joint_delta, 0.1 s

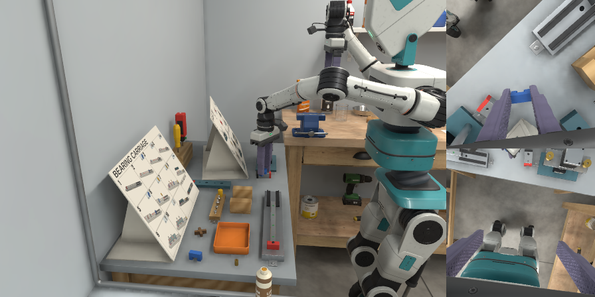R joints 141 20 -92 98 -41 98 -100, 302 -37 387, 0 0 -100, 0 -100 0, 128. L joints 107 5 -126 68 -60 66 16, 541 48 67, 1 0 -100, 58 82 0, 33. Torso joints 386. Base. Camera 566 1322 623, 10 -93 -34, -99 -10 -2

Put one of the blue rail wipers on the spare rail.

R500499500497500502499500 L525542498540505508674490 T499
